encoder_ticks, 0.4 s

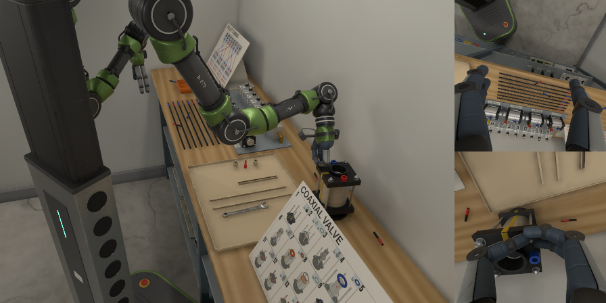R joints 24 22 78 -40 -110 -79, 507 -479 1029, 0 0 -100, 70 71 0, 0, tips 0 -9 129, 12 -1 127, -12 12 131. L joints 7 -6 131 -34 -99 -135, 414 320 1136, 0 0 -100, 42 91 0, 126, tips 0 75 145, 12 -74 147, -12 -74 147. Torso joints 830. Base. Camera -518 -900 1780, 65 52 -55, 63 -78 1
2318,2293,2930,1598,795,1144,0,0,-9,129,12,-1,127,-12,12,131,2125,1984,3533,1666,920,513,126,0,75,145,12,-74,147,-12,-74,147,830,0,0,2048

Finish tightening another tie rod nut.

2319,2234,3017,1597,966,889,9,0,-15,128,12,9,128,-12,17,131,2125,1984,3534,1666,920,513,126,0,75,145,12,-74,147,-12,-74,147,830,0,0,2048
